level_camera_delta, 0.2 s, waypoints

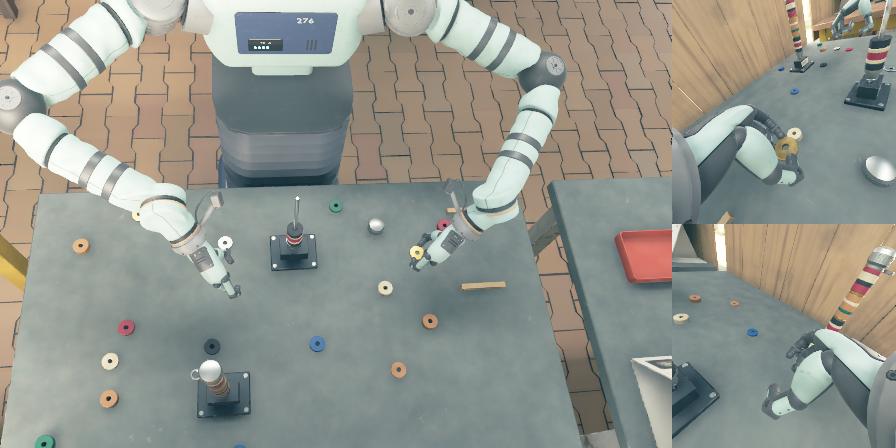R -93 1033 376, 45 88 15, 30 1 -95, 28, tips 13 11 91, 13 67 92, 5 37 61. L 268 1061 447, -42 89 19, 42 0 91, 16, tips 14 -19 91, 14 -58 92, 5 -37 55. Base. Camera 1142, 9 90 43, 100 -10 0

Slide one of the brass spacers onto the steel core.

R397531406499550501501t500500500i500500500m500500501 L391392501500500500485t501496498i501506498m500499498 B501499500
